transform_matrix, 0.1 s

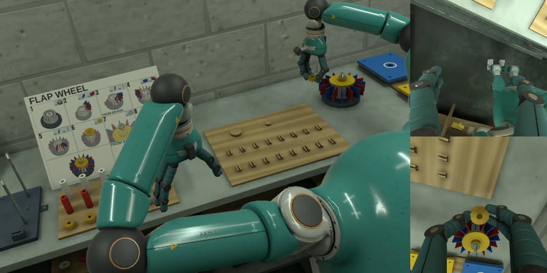R 555 -339 137, 1 0 -100, 100 -4 1, 23, tips 0 -20 145, 12 20 146, -12 21 146. L 311 319 209, 0 0 -100, 0 -100 0, 126, tips 0 75 145, 12 -74 147, -12 -74 147. Base. Camera -270 594 777, 71 -41 -57, -57 -81 -13
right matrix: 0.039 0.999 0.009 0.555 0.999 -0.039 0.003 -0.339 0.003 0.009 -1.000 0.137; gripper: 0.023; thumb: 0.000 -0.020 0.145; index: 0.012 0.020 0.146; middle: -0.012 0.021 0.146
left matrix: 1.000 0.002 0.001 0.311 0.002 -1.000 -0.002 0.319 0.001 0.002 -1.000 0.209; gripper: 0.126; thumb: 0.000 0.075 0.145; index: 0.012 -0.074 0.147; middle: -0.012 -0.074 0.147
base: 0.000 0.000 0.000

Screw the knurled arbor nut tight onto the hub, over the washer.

right matrix: 0.023 1.000 0.005 0.543 1.000 -0.023 -0.004 -0.404 -0.004 0.005 -1.000 0.137; gripper: 0.009; thumb: 0.000 -0.006 0.139; index: 0.012 0.008 0.142; middle: -0.012 0.009 0.142
left matrix: 1.000 0.001 0.001 0.311 0.001 -1.000 -0.001 0.319 0.001 0.001 -1.000 0.208
